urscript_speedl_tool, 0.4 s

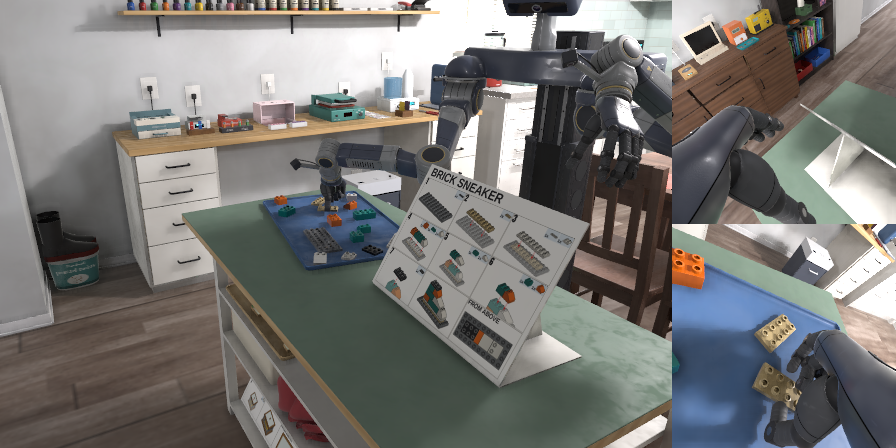R -29 562 1591, 0 100 0, 8 0 100, 22, tips 16 21 106, 16 73 108, 6 43 74, -10 40 66, -21 39 60. L 450 254 922, -37 93 -7, -8 5 100, 96, tips 15 12 123, 21 -106 124, 4 -106 125, -13 -107 122, -28 -104 102. Base. Camera 569, 0 36 93, 100 1 0

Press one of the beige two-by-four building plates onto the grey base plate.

speedl(in_tool([0.000, 0.000, 0.005, 0.00, 0.00, 0.00]), a=5) # right
rq_move(218) # right
set_thumb([0.003, 0.020, 0.000]) # right
set_index([0.002, -0.019, 0.000]) # right
set_middle([0.000, 0.000, 0.000]) # right
set_ring([0.000, 0.000, 0.000]) # right
set_little([0.000, 0.000, 0.000]) # right
speedl(in_tool([0.000, 0.000, 0.000, 0.00, 0.00, 0.00]), a=5) # left
rq_move(0) # left
set_thumb([0.000, 0.000, 0.000]) # left
set_index([0.000, 0.000, 0.000]) # left
set_middle([0.000, 0.000, 0.000]) # left
set_ring([0.000, 0.000, 0.000]) # left
set_little([0.000, 0.000, 0.000]) # left
set_base([0.000, 0.000, 0.000])
